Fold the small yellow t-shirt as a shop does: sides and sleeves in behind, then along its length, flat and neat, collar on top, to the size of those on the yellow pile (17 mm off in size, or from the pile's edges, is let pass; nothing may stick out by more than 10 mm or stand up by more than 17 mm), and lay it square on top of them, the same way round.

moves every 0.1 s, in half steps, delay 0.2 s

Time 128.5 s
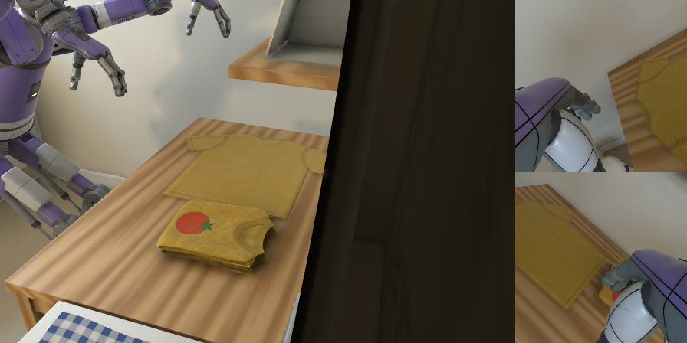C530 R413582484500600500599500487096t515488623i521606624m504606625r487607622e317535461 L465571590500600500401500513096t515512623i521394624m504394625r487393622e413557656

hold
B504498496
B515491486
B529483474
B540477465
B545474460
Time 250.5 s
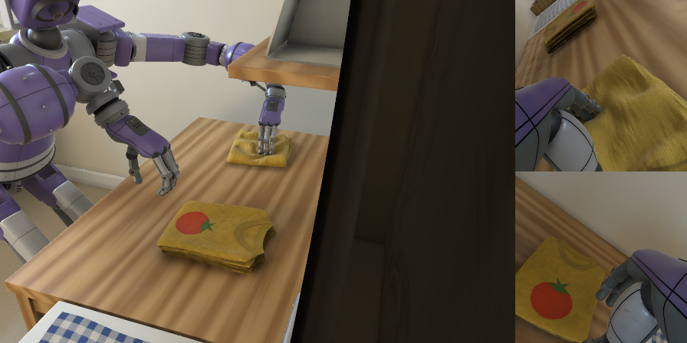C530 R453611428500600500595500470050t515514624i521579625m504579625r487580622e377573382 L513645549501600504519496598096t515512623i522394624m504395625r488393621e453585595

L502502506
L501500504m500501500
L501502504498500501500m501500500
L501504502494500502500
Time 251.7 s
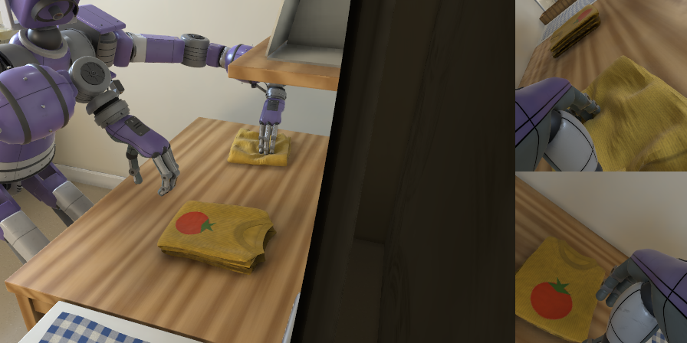C530 R453611428500600500595500470050t515514624i521579625m504579625r487580622e377573382 L513646550500600496519504598096t515512623i521394624m504394626r488393621e453587595

hold
hold
Lm500499500
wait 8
Lm500500501
hold
Lm501501501
hold
hold
hold
Lm500500499
hold
hold
hold
hold
hold
hold
hold
Lm499500501
L500502500
L500504500
L500504500500498500500
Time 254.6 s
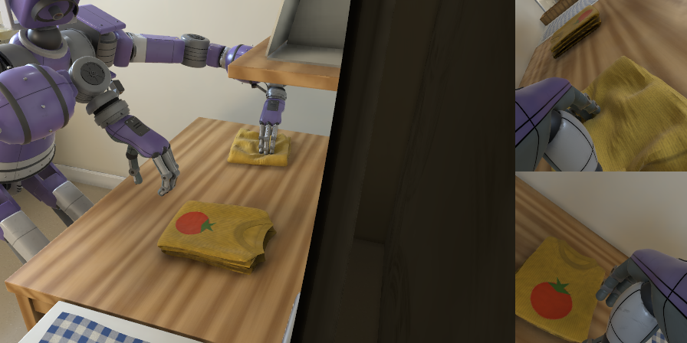C530 R453611428500600500595500470050t515514624i521579625m504579625r487580622e377573382 L513646550499600496519504598096t515512623i521394624m504393626r488393621e453587594

hold
L497502499500496500500i501500500
L496504495500494500500
L496504493500494500500
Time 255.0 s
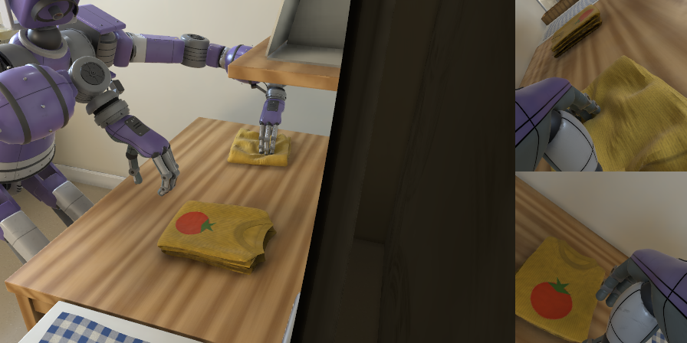C530 R453611428500600500595500470050t515514624i521579625m504579625r487580622e377573382 L513646550499600496517504598096t515512623i521394624m504394626r488393621e453587595

L493502492500492500500m500500499e493490511
L491502490502488499500m501500499
L490502489503486501500
L489502485501486502500
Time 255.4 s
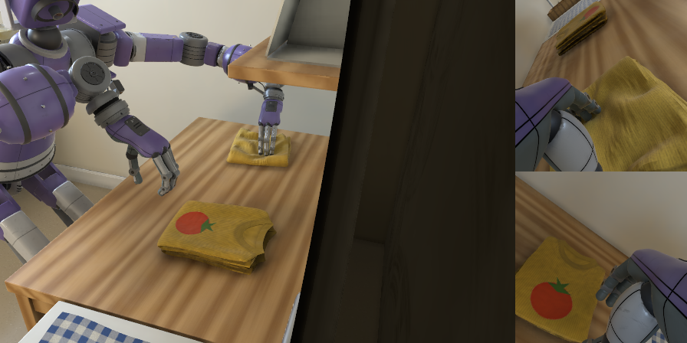C530 R453611428500600500596500470050t515514624i521579625m504579625r487580622e377573382 L512647548500600496510504599096t515512623i521394624m504394625r488393621e451585598

L489502485500486500500
L488502483500484500500
L486502483500482500500i499499500m500499501
L485502480500480500500
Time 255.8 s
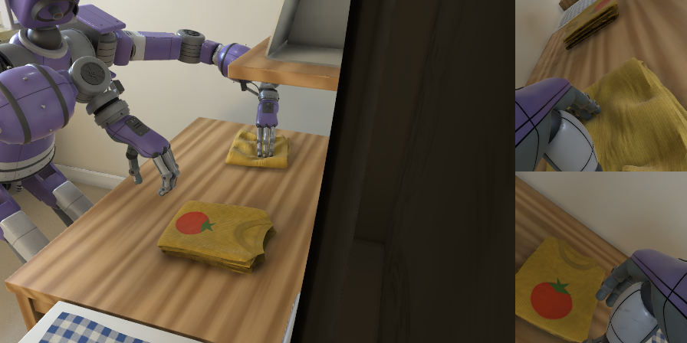C530 R453611428500600500595500470050t515514624i521579625m504579625r487580622e377573382 L509647545500600496499504600096t515512623i522394624m504394625r488393621e448584601

L485500480500478500500
L484502478500478500500m500499500
L483502478500478500500
L482502476501476502500
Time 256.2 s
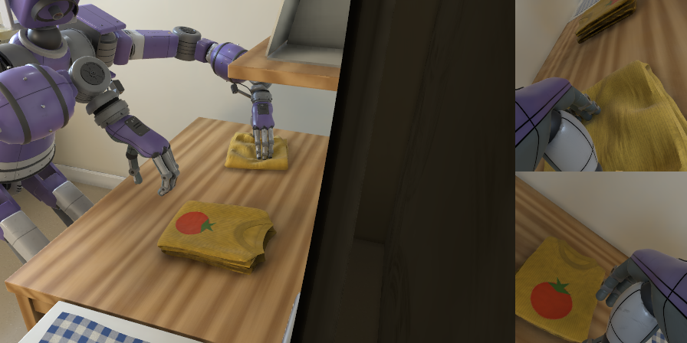C530 R453611428500600500595500470050t515514624i521579625m504579625r487580622e377573382 L506647540501600496483504598096t515512623i521395625m504394626r488393621e444583604

L482502476503476501500m500499500
L481502474502476499500i501498499
L479502475500474500500m500499500
L479502475500474500500i501497499
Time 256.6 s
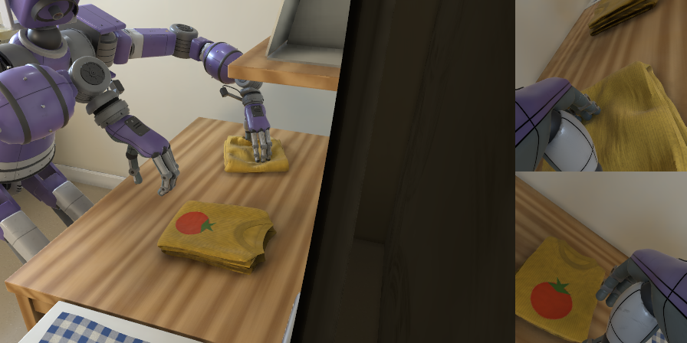C530 R453611428500600500595500470050t515514624i521579625m504579625r487580622e377573382 L502647535502600497465504594096t515512623i520396625m504394625r488393621e441582607

L481502473501474502500
L480502471501474502500i501495498
L480502471500474500500
L481502473500474500500
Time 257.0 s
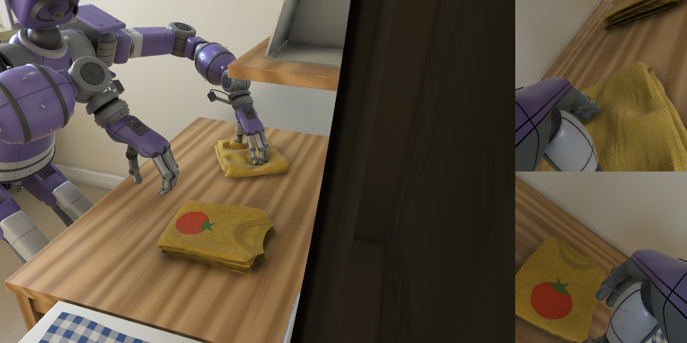C530 R453611428500600500595500470050t515514624i521579625m504579625r487580622e377573382 L498647529502600496447504585096t515512623i521393624m504393625r488393621e440581608

L481502473501474502500
L480502471501476502500
L480502471501476502500i500497499m501499500
L480502471500474500500t501500500
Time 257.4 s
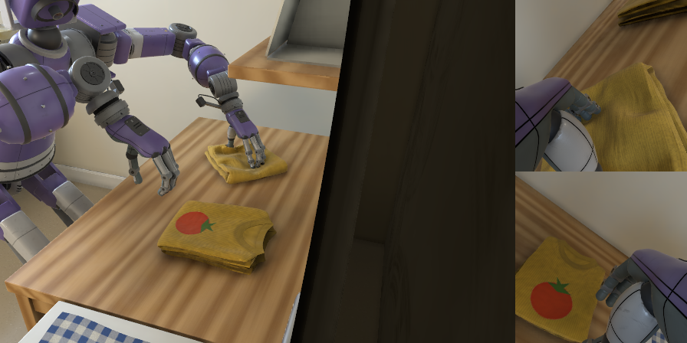C530 R453611428500600500595500470050t515514624i521579625m504579625r487580622e377573382 L494647523503600497432504574096t515512623i521395624m504393625r488393621e441582607

L481502473500476500500m501500500e519506481
L483502472501476502500
L484502476501478502500
L484502476500478500500t501499500i500501500
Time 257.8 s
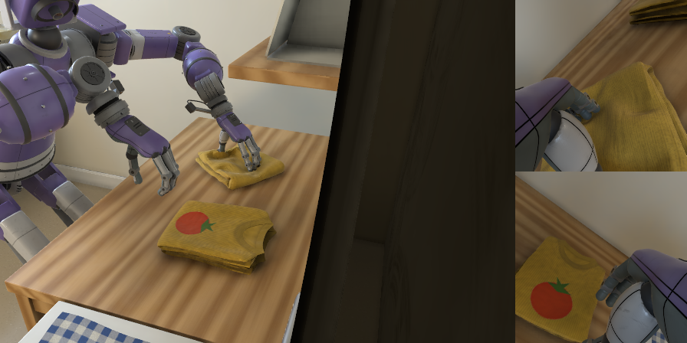C530 R453611428500600500595500470050t515514624i521579625m504579625r487580622e377573382 L490647517503600497420504560096t515512623i521392623m504393625r488393621e445584603

L484502476500480500500m501501500
L484502476501482502500t501498500
L487502479501482502500t501497501i500501501
L487502479503484501500m500501500
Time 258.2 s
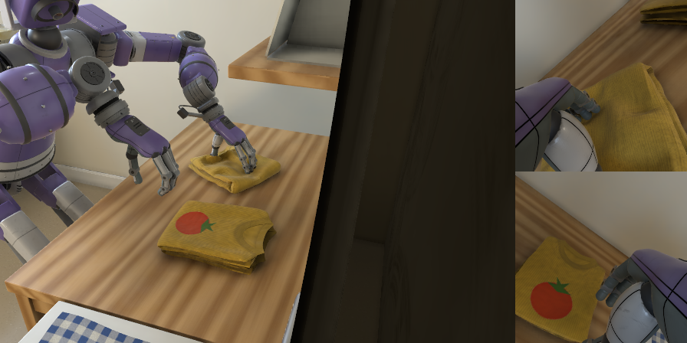C530 R453611428500600500595500470050t515514624i521579625m504579625r487580622e377573382 L486647512504600498412504547096t516511623i521393623m504393625r488393621e449587599

L488502481502486499500
L490502482500486500500
L491502486500488500500t500499500i500501501
L492502488501490502500
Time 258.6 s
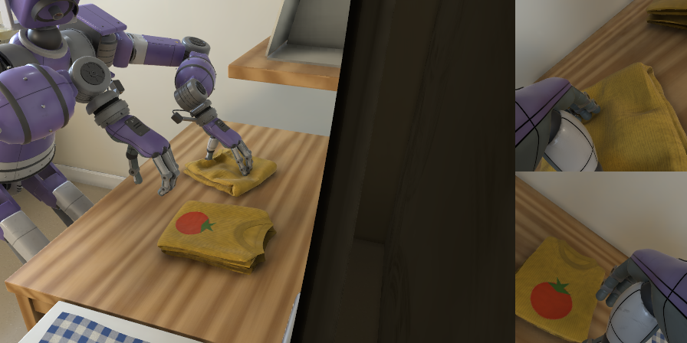C530 R453611428500600500595500470050t515514624i521579625m504579625r487580622e377573382 L484647508504600499407505536096t516509623i521393624m504393625r488393621e453590593

L495502491501492502500
L496502493i500501500m500501500
L496502495500498500500
Li500499500m500501501
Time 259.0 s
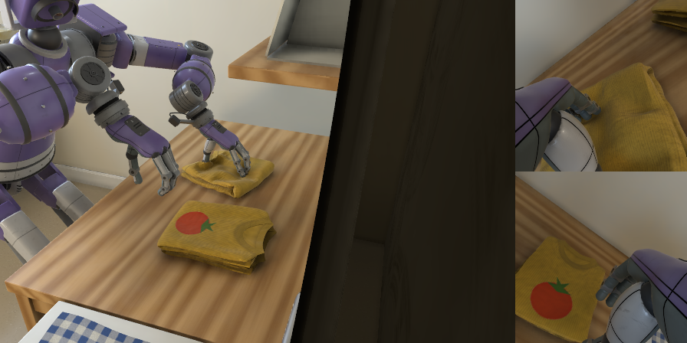C530 R453611428500600500596500470050t515514624i521579625m504579625r487580622e377573382 L483647506504600499405504530096t515508623i521396625m504393625r488393621e455592590

Li500497499
Li500496499
Li500497499
Lm501501500
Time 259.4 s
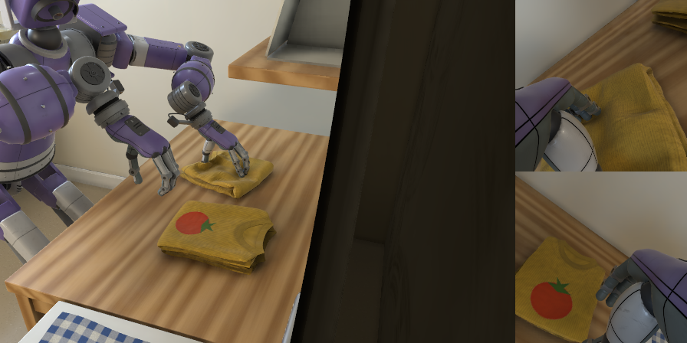C530 R453611428500600500596500470050t515514624i521579625m504579625r487580622e377573382 L482647505504600499405505529096t515508623i521395625m504394626r488393621e456592589

hold
Li500499500
hold
Lt501500500
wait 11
Li501499500
hold
Lm500501500
hold
hold
hold
hold
Li499500500
R503502501t500506500i500494500m500494500r500495500 L502498499501500502500t499489502i499509501m500506500r500506500
R504502505i500490500m500490500 L502490499t499484501i499515501m500512500r500512500
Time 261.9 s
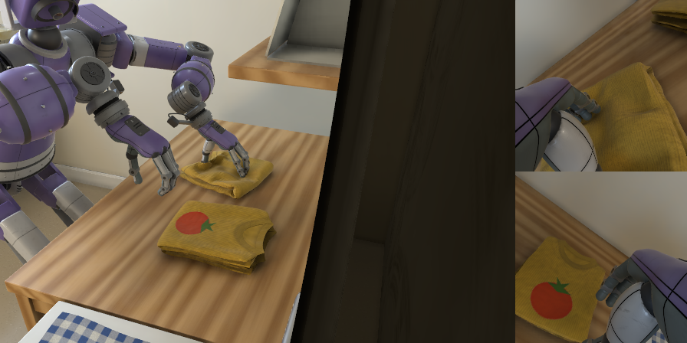C530 R453611428500600500595500470050t515514624i521579625m504579625r487580622e377573382 L482647505504600499405504529096t516508623i522393624m504394625r488393621e456592589

R510506511503502501500i500495500m500495500r500495500 L502482499499500503500m500513500r500513500
R517508520t500504500i500495500m500495500r500494500 L501474502499500504500t500489500i500512500m500513500r500513500
R522512529503504501500t500504500m500497500r500494500 L501470502499500504500t500490499i500513500m500512500r500513500
R528516535504504501500 L503470501499502504500t500487500i500513500m500512500r500513500
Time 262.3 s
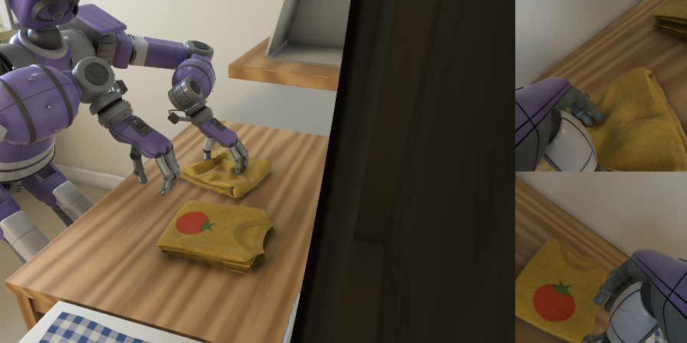C530 R455612431499600501595501470037t515520624i521572625m504572625r487574622e380574383 L482643505502600499404503529069t515492625i521409625m504407625r488407621e456591589

R532518540504504501500t499500500m500499500 L504478501499502504500t500486500i500513500m500512500r500512500e502480506
R537520545505506503500t500505499i500496499m500498499 L508484499497502505500t500489500i500512500m500512500r500512500
R541520548505508503500t500502500i501500500m500500499 L515490501498504507500t500498500i500507500m500512500r500512500
R542522552507506502500t500504500i500498500m500499500e560508535 L522492503498506507500t500499500i500504500m500505500r500505500
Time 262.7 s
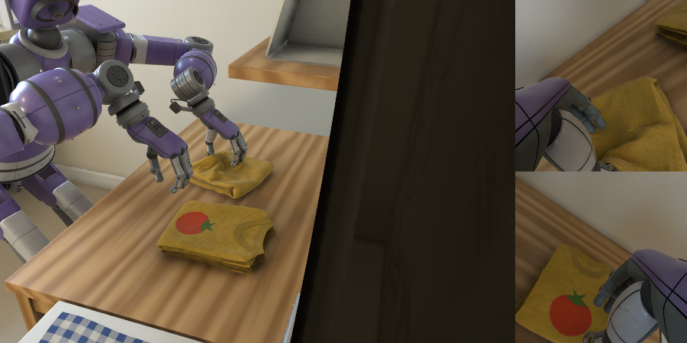C530 R462616439498600505594504466031t515523624i521568625m504569625r487569622e391576388 L483638505499600498405500530039t515478624i521425625m504422625r488422621e456587590

R543524556507506502500t500500501i500502501m500501501e558508538 L527492504498508507500t500499500i500503500m500505500r500504500
R546524557506508500500i500501500e561512546 L532490502496510508500t501494499i500503500m500501500r500504500
R546526559506508500500t500499500e557516547 L539492502496512508500t502480495i500511498m500506499r500505500
R546526557507508502500e553516548 L543492503496514508500t500497500i500501500m500501500r500502500
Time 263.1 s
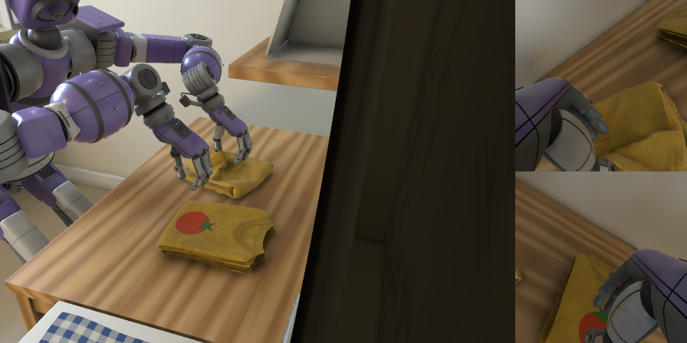C530 R472621452496599509592507461029t515525625i521568626m504569625r487569622e404578396 L489636506493600496407495536031t515476624i520431625m504430625r488430621e455585592

R546526557507508502500e549516549 L544492505496514508500t500490498i500506499m500504499r500504500
R546524557507506502500e546516552 L545494504497514505500t499510502i500495501m500499500r500498500
R544522553506506500500e539514549 L545494504497514505500m500499501
R541522550506508500500e534514548 L545494502498514507500
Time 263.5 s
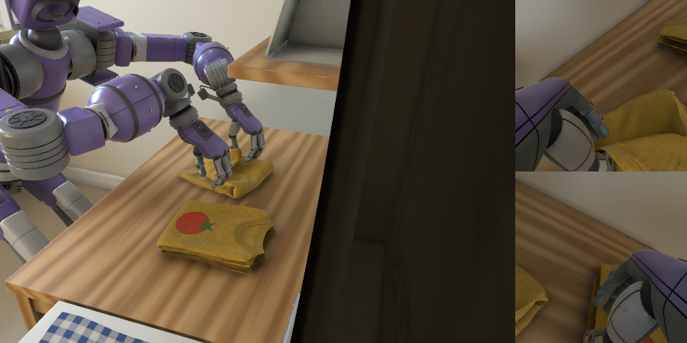C530 R481626464495599515589511457029t515525624i521569625m504569626r487569622e416581407 L498635507487599495412491546017t516466623i521436624m504433624r488434621e456584592

R536520545506506500500e529514543 L541496504498512507500
R532518540506506500500e526510542 L539498502497512505500
R528516535 L534498502497510505500
R524512530504504499500 L528498502499508504500
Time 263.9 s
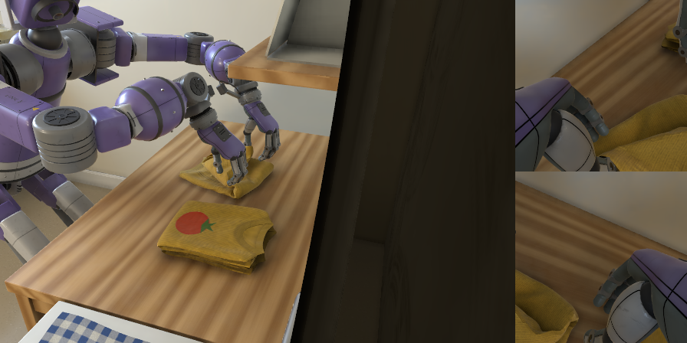C530 R489631475495598520587514453030t515525624i521569625m504569626r487569622e422584418 L507634508481598495417487555028t515475624i521432625m504431626r488431621e458584589

R518510524 L522498503499506503500
R511506515502502499500 L515498501499504503500
R507504508 L509500501
hold
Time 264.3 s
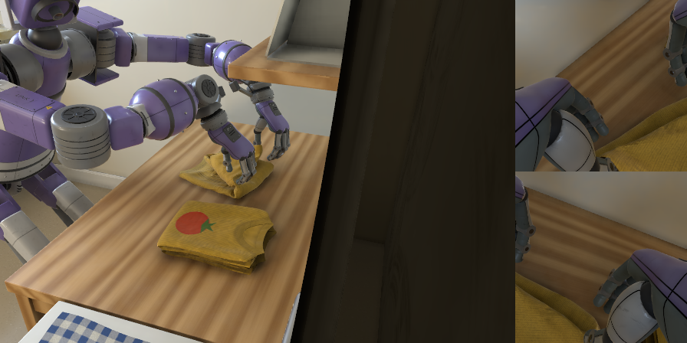C530 R493633480495598522586515451030t515525624i521569625m504569626r487569622e425585423 L512633508478597495420485559028t515475624i521432625m504431626r488431621e459584586

L500500500
hold
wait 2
R497498497t500497500i500503500m500503500r500504500 L499500503t500497500i500502500m500504499r500503500
R496496495500498500500t500491500i500509500m500509500r500509500 L497500503t500496500i500504500m500506499r500505500
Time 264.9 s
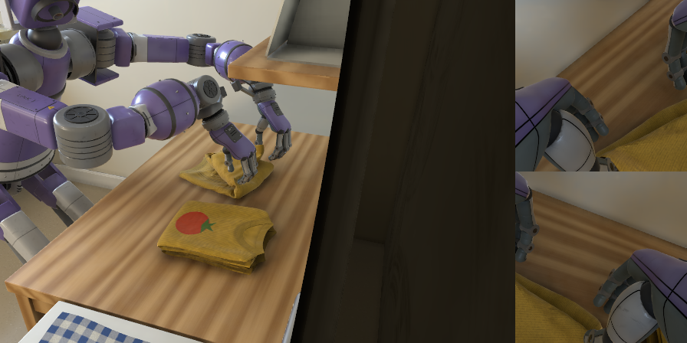C530 R494633480496597522586515451030t515525624i521569625m504569626r487569622e425586424 L512633508478597495421485559028t515475624i521432625m504431626r488431621e459584586

R493492490498494501500t500486500i500514500m500514500r500512500 L495500504
R489490487496492501500t500487500i500512500m500512500r500512500 L495500504t500496500i500504500m500505500r500505500
R488488483496490499500t500492500 L495500504i500504500m500504500r500505500
R485488480496488499500i500503500 L495500504t500497500i500504500m500504500r500505500
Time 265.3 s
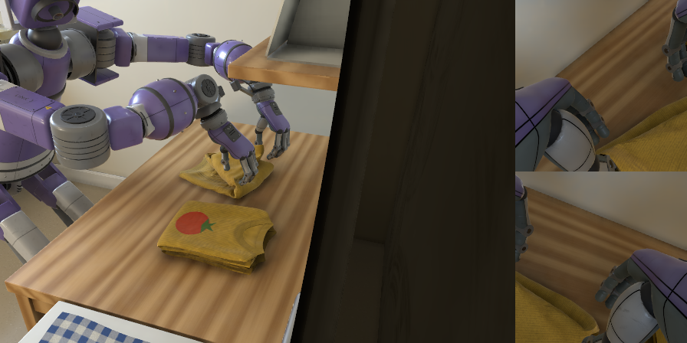C530 R492632478495598520588514454054t515513624i521581625m504581626r487581622e424585421 L511633509478597495420485559020t515471624i521436625m504437625r488436621e459584587

R484486478496488499500 L495500504t500497500i501504500m500504500r500505500
R484486478496488499500 L497500503t500497500i501504500m500504500r500505500
R485486480496488499500 L497500503t500496500i500504500m500504500r500505500
R485486480496488499500 L495500504t499496500i500505500m500504500r500505500
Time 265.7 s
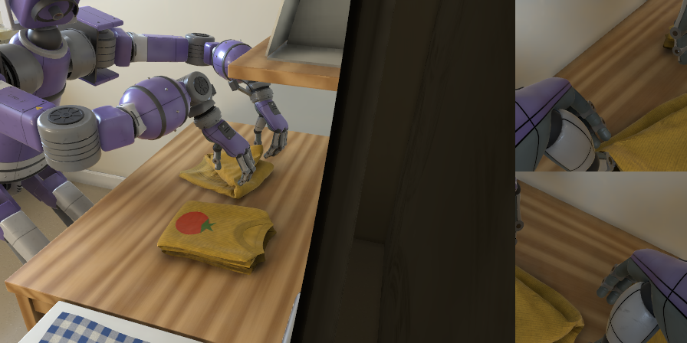C530 R489629474494598516592512461060t515509624i521584625m504584626r487585622e421583416 L510633510478597495420485559011t516468624i521440625m504442625r488442622e458584588

R488488483497490499500 Lt499496500i500505500m500504500r500505500
R489490485498492501500 Lt500496500i500505500m500504500r500505500
R492492488498494501500 Lt500496500i500505500m500505500r500505500
R494496494498496501500 Lt500496500i500505499m500505500r500505500
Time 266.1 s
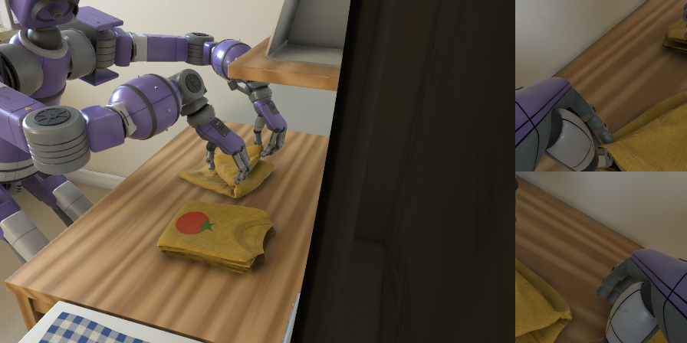C530 R486626469494599513594510468060t515509624i521584625m504584626r487585622e418582411 L509633510478597495420485559002t515463624i521446626m504447625r488448622e458584589

Re496494495 Lt500495500i500506499m500505500
R499500498 Lt500494500m500504500
Lt500492500i499505499
Lt501488496i499507497m500504498
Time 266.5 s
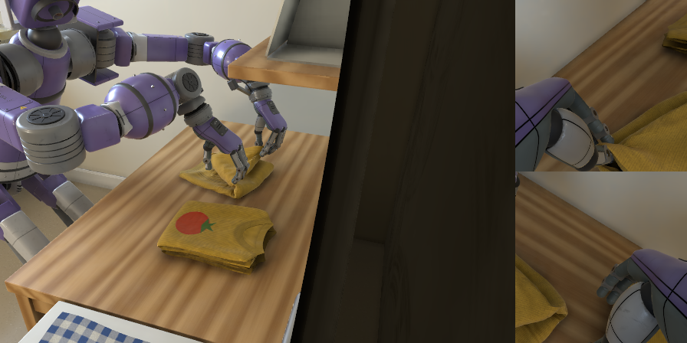C530 R485626468493599512595510470060t515509624i521584625m504584626r487585622e418581410 L509633510478597495420485559000t515463626i522449626m504451626r488453622e458584589

Lt503473489i498515494m501509496
R498500501500498500500 L499496498t505461479i497523489m502513493
R496500501499496498500 L499492498501500497500t506459477i496524487m502513492
R494500502499496498500 L499486496500500494500i495523488
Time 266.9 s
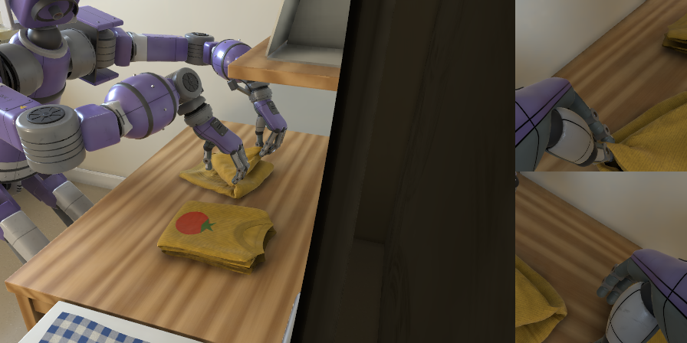C530 R485626468493599512595510471060t515509624i521584625m504584626r487585622e418581410 L509633510478597495420485559000t514460625i523450626m503452626r488453622e458584589

R491500505498494501500 L498480494498498492500i496524488m503512493
R487500506498490501500 L498472492498498492500
R483500505497488499500 L495468491499498492500
R481500506497486497500 L494464489499498490500
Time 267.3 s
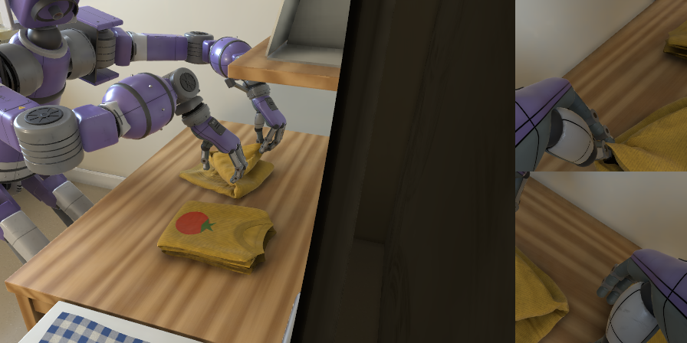C530 R483626469493599511596510475060t515509624i521584625m504584626r487585622e417581409 L509629509483598494419490558000t514458625i522450625m504452626r488453622e457583589

R479500507497484497500 L496464487499496490500
R475500508497482499500 L498464486499496490500
R475500508497482499500 L496468487499498490500
R476500510497482499500 L496472487499498492500
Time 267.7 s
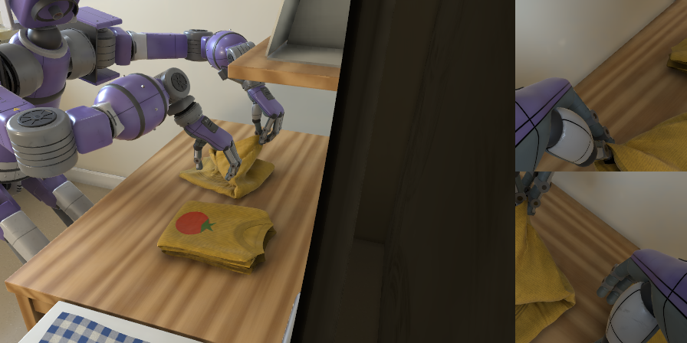C530 R479626471494600508599507487060t515509624i521584625m504584626r487585622e415581407 L509621506491599493417496556000t514458625i522450625m505452626r488453622e458581589

R474500510497480497500e489494487 L498474486500498494500
R471500509497480497500e489492487 L500478485503498497500e508486487
R473500509497480497500 L501482485503498497500
R473500509497480497500 L505482484503498497500
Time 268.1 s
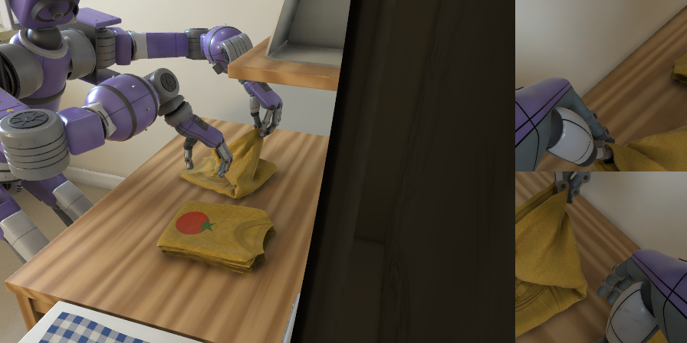C530 R473626472495600504600505501060t515509624i521584625m504584626r487585622e412580404 L508616503496600493417500555000t514458625i522450625m505452626r488453622e459579588

R473500509497482497500 L507484483504498499500
R475500508497482499500 L510484480503498497500
R475500508499482498500 L512486479503498497500
R479500507499486498500 L513488481503498497500
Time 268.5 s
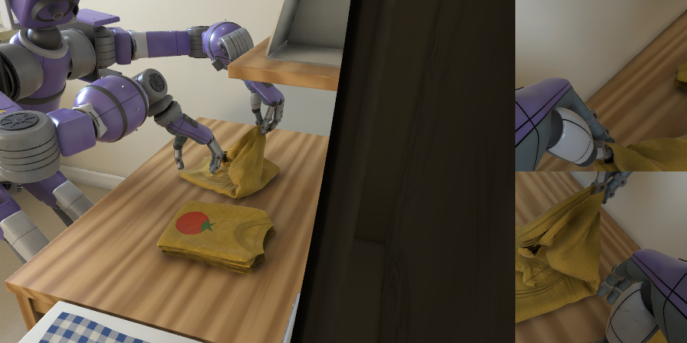C530 R467626474497600502599502515060t515509624i521584625m504584626r487585622e410581401 L510612499498600496416500554000t514458625i522450625m505452626r488453622e462577583

R481500506499488496500 L513488481505498496500
R483500507497488499500 L513490483
R487500504497490499500 L510492484
R490500503499492498500 L509494489502498499500
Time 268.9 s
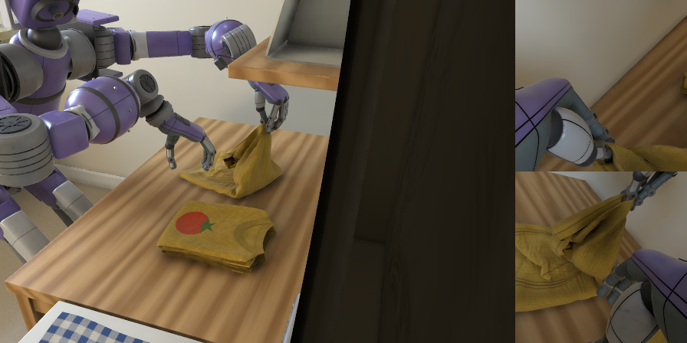C530 R463626475499600500597501526060t515509624i521584625m504584626r487585622e408581400 L513609495500600499415500553000t514458625i522450625m505452626r488453622e465576578

R494500502 L506494492
R496500501500498500500
hold
hold
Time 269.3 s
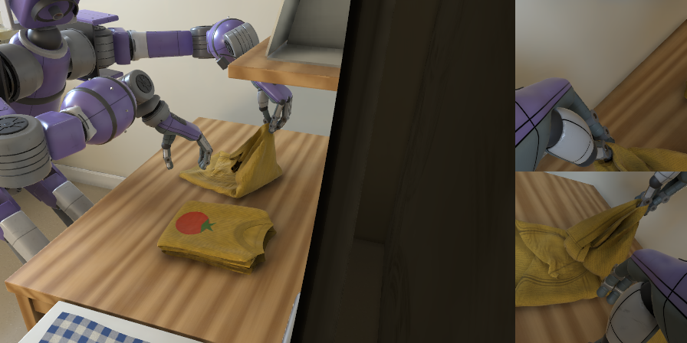C530 R462626476500600500596500529060t515509624i521584625m504584626r487585622e408581399 L514608493500600500415500552000t514458625i522450625m505452626r488453622e466575575

hold
R502502506500496500500t500497500i500503500m500503500r500503500
R503502516500490500500t500492500i500508500m500509500r500509500
R505504530500484500500t500490500i500510500m500510500r500510500
R508506539500476500500e521496520
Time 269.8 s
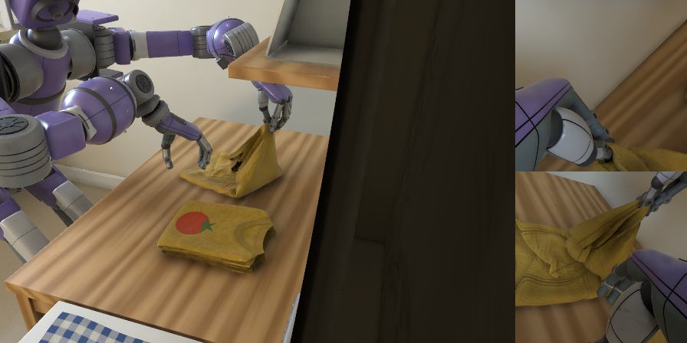C530 R462626477500600500595500532063t515508624i521586625m504585626r487586622e408581400 L514608493500600500415500552000t514458625i522450625m505452626r488453622e466575575

R509510548500470500500
R509510556500466500500t500499500 L502500499
R511510560500464500500
R512512563500462500500 L500500500
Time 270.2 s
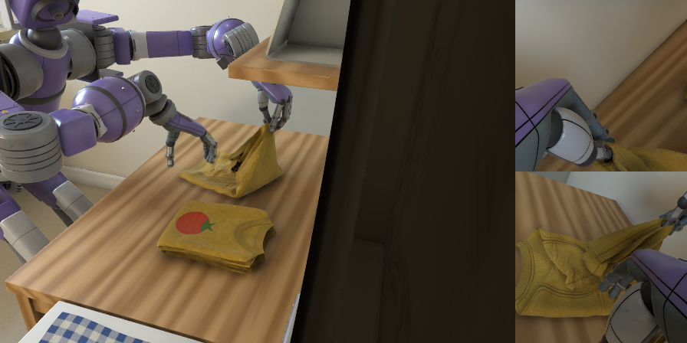C530 R463627486500600500587500549080t515499624i521594625m504594626r487595622e414581405 L514608494500600500415500552000t514458625i522450625m505452626r488453622e466575575

R511514561502464499500
R510514558502466499500
R510516551500468500500
R510516543500474500500e522502535
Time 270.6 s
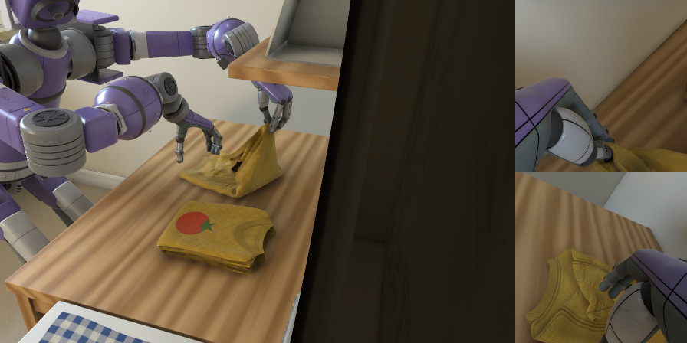C530 R466630500500600500570500571080t515499625i521594625m504594626r487595622e420584414 L514608494500600500415500552000t514458625i522450626m505452626r488453622e466575575

R507516534502482499500
R505514522502488499500
R501518510
R499522504
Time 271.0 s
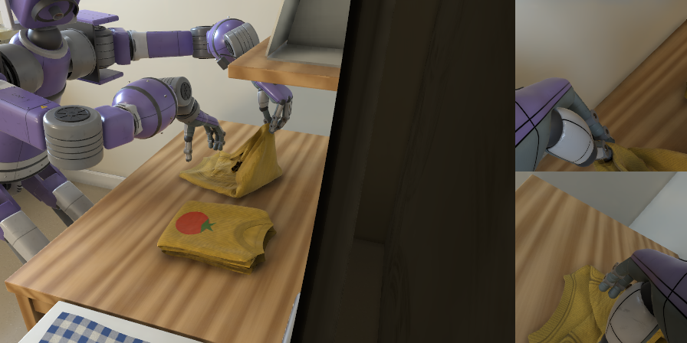C530 R467634508500600500556500583080t515499625i521594625m504594626r487595622e424585420 L514608494500600500415500552000t514458625i522450626m505452626r488453622e466576575

R501524502501500497500
R501528502
R500530500502500499500
R501530502502500499500
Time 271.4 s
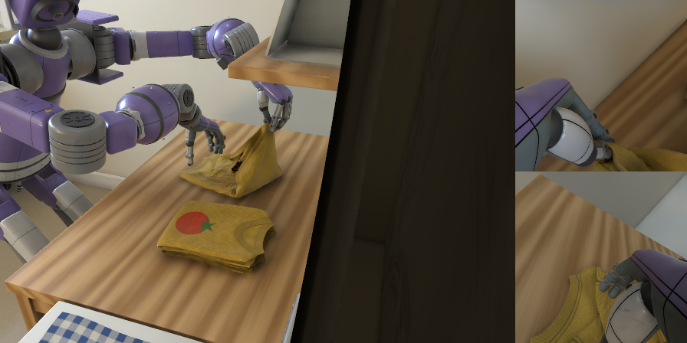C530 R468638510501600501555499584080t515499625i521594625m504594626r487595622e423588421 L514608493500600500415500552000t514458625i522450626m505452626r488453622e466575575

R502526499501500497500
R500524500
R500518500502500499500
R498512501
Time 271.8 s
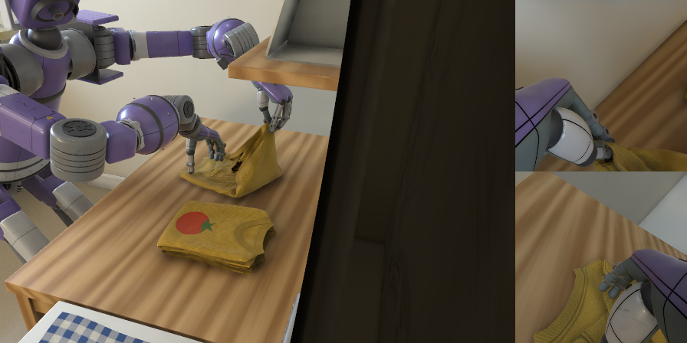C530 R468645510501600502555498584080t515499625i521594625m504594626r487595622e422593421 L514608493500600500415500552000t514458625i522450626m505452626r488453622e466576575

R500506500
hold
hold
hold
